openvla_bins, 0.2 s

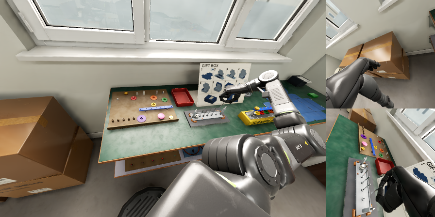R 370 -40 666, -19 65 74, -92 -39 10, 0, tips 17 39 106, 19 52 108, 7 45 62, -10 42 56, -22 41 51. L -476 167 204, -10 68 73, 71 56 -42, 96, tips 15 12 123, 21 -106 124, 4 -106 125, -13 -107 122, -28 -104 102. Base. Head -46 41. Camera 559, 10 -68 -73

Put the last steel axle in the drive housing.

130 142 144 128 128 128 0 128 128 128 128 128 128 128 128 128 128 128 128 128 128 128 128 128 128 128 128 128 255 128 128 128 128 128 128 128 128 128 128 128 128 128 128 128 128 128 128 128 128
